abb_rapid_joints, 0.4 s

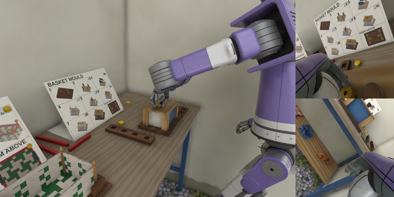R joints -54 19 -4 118 7 -1 -28, 96 -201 769, 31 -18 -93, 80 58 15, 96, tips 15 -12 123, 21 106 124, 4 106 125, -13 107 122. L joints 71 43 -84 116 27 -112 124, 426 215 937, 5 9 -99, -55 -83 -10, 21, tips 15 -28 124, 24 -65 125, 6 -64 124, -10 -40 63. Torso joints 515. Base. Camera -193 823 1303, 71 -61 -36, -64 -77 4
T_ROB_R: MoveAbsJ [-53.9,18.5,-3.7,118.3,7.1,-0.8,-27.7], vmax, fine, tool0;
T_ROB_R: g_MoveTo 96.0;
T_ROB_R: Set_thumb [15.0,-12.1,123.1];
T_ROB_R: Set_index [21.1,105.7,124.2];
T_ROB_R: Set_middle [4.0,106.4,125.3];
T_ROB_R: Set_ring [-12.5,106.7,121.6];
T_ROB_L: MoveAbsJ [70.6,43.0,-84.1,115.5,27.1,-111.7,123.5], vmax, fine, tool0;
T_ROB_L: g_MoveTo 21.4;
T_ROB_L: Set_thumb [15.2,-27.9,124.0];
T_ROB_L: Set_index [23.8,-64.8,125.0];
T_ROB_L: Set_middle [6.3,-64.0,124.4];
T_ROB_L: Set_ring [-10.2,-40.5,62.7];
Set_torso [515.1];
Set_base [0.0,0.0,0.0];

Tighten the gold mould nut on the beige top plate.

T_ROB_R: MoveAbsJ [-53.9,18.5,-3.7,118.3,7.1,-0.8,-27.8], vmax, fine, tool0;
T_ROB_R: Set_thumb [14.9,-12.0,123.1];
T_ROB_R: Set_index [21.1,105.6,124.3];
T_ROB_R: Set_ring [-12.6,106.7,121.6];
T_ROB_L: MoveAbsJ [71.7,52.4,-88.4,123.4,20.2,-95.1,108.5], vmax, fine, tool0;
T_ROB_L: g_MoveTo 6.8;
T_ROB_L: Set_thumb [17.1,-46.7,118.4];
T_ROB_L: Set_index [22.5,-56.3,122.3];
T_ROB_L: Set_middle [6.0,-56.0,121.2];
T_ROB_L: Set_ring [-10.2,-41.5,57.8];
Set_base [0.1,0.0,0.0];
